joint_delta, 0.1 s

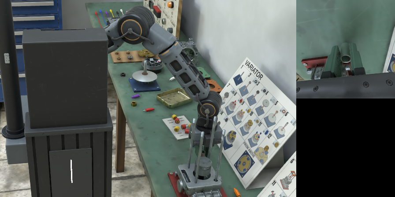R joints 119 46 92 0 43 59, -186 -437 49, 0 1 -100, 3 -100 -1, 19. Torso joints 483. Base. Camera -1316 40 946, 84 -21 -50, -21 -98 6

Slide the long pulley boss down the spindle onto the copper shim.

R472442548500512528481 B500500500
